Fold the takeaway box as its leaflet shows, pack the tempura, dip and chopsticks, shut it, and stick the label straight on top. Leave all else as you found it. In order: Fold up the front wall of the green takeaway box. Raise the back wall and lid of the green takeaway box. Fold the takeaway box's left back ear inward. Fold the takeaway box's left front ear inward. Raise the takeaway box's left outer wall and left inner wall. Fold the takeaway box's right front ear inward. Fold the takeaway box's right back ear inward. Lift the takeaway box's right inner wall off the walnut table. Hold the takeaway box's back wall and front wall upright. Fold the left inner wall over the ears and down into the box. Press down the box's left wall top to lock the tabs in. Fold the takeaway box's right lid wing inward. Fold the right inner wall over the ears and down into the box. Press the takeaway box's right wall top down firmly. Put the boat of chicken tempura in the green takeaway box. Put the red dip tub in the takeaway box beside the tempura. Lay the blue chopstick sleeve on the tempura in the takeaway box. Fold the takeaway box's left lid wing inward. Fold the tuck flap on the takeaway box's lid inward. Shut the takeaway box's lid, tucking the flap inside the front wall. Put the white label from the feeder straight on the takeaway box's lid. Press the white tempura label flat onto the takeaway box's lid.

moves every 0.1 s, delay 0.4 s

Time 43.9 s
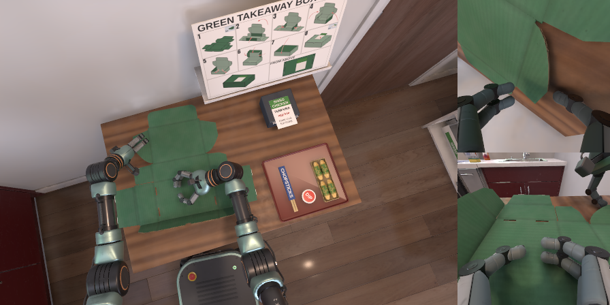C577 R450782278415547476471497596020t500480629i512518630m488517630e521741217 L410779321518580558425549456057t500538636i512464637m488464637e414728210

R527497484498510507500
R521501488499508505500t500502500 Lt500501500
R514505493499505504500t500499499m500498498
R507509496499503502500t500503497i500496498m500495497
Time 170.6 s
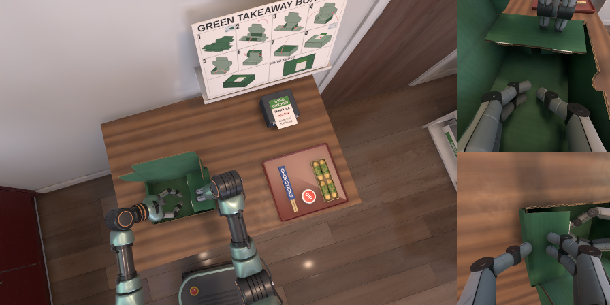C577 R481765275475597497406475477024t500486640i512528647m488526647e517733206 L452779270565570529538504408012t500513645i512488647m488480650e426743176

Rt500506499i500487496m500488496 Lm500500499
Rt500503500i500490497m500491497 Lm500502499
R499502497497500500500t500497502i500495499m500498499 Lm500504500
R498490499496499500500t500485505i500506501m500510502 Lm500507499
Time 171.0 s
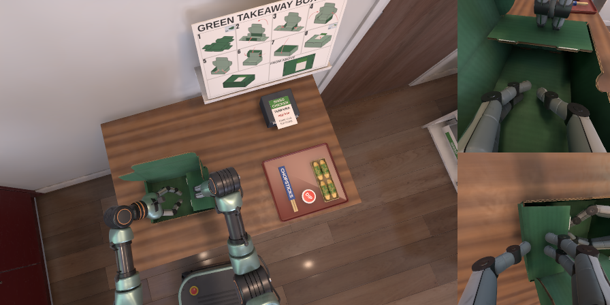C577 R480764277475597498406475477021t500487640i512526646m488524646e516733206 L451779271565570530538504408015t500513645i512488647m488475651e426743176

R500488499t500477506i500515503m500518503 Lm500509499
R502492499t500478504i500517503m500518503 Lm500510498
R503500496 Lm500511498
R503503496 Lm500512497
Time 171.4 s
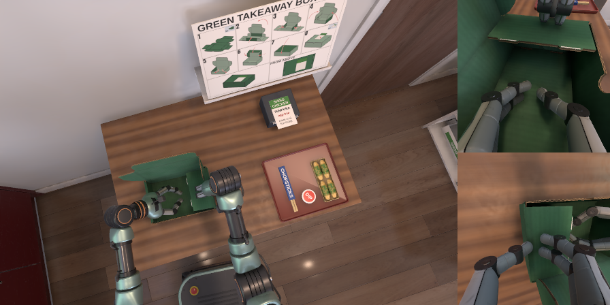C577 R481764276475597495406475478010t500489641i512517644m488515643e516733206 L451779272565570530538504408014t500513645i512488647m488477650e426743176

R502504496500499500500i500502500 Lm500511497
R500504497i500500499 Lm500510497
R498508497500500499500i500499500 Lm500508497
R497512496t500502500i500498500m500498500
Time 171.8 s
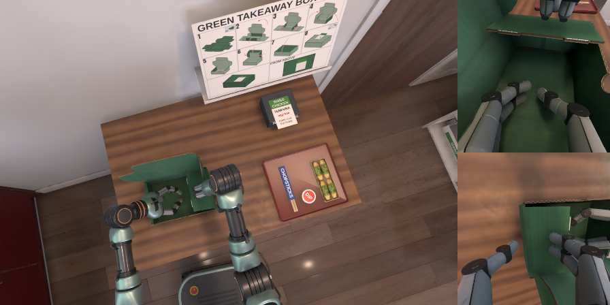C577 R481762276475597494406474477050t500466645i512534647m488533647e516732207 L451779272565570530538504408011t500513645i512488647m488482649e426743176

R497516496500500499500t500504500i500497500m500497500 Lm500506498
R497517497500500499500t500512498i500491499m500491499
R497516498t500520495i500485497m500485497
R499515499t500521493i500483496m500483496 Lm500502499
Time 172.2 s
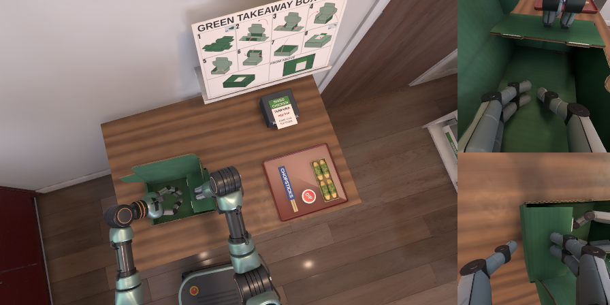C577 R481765275476597494406475477052t500465645i512534647m488534647e516733206 L451780272565570529538504407007t500513645i512488647m488489646e426743176

R500515499t500509497i500492498m500491498 Lm500501500
R499516498t500504500i500495499m500494499
R498517498t500507500i500493499m500492499 Lm500500501
R499516499t500509499 Lm500499501
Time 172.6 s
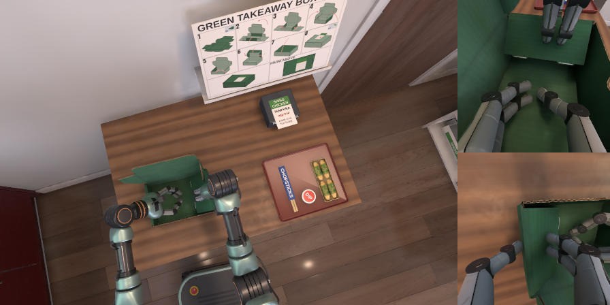C577 R480771274476597494406476477032t500476643i512526646m488526646e516734204 L451780271565570529538503407006t500513645i512488647m488491645e426743176

R500512499t500511497i500494499m500494499 Lm500498501
R502509499t500513496i500492498m500491498 Lm500497502
R503508500t500513496i500490498m500490497 Lm500496502
R504507500i500489497m500488497 Lm500496502
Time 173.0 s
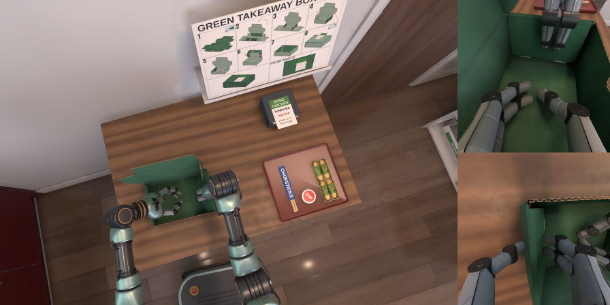C577 R481777274477597494406476477022t500480642i512519644m488519644e516735203 L452780271565570529538503407006t500513645i512488647m488492645e426743176

R505507500t500512496i500487496m500486496 Lm500496502
R505507500t500512496i500486496m500485496 Lm500495502
R505508501t500513495i500485495m500484495 L499504499499500500500
R505510503 Lm500494502
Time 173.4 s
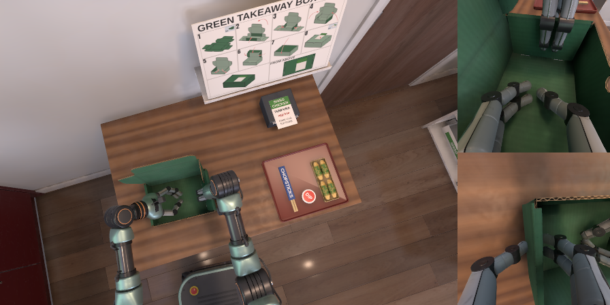C577 R481778275476597494406475477018t500484642i512520645m488520645e517736203 L452780271565570529538503407007t500513645i512488647m488491646e426743176

R505511504t500515494i500484495 Lm500494502
Lm500494502
Rt500515493i500482494m500482494
L500504501m500495502
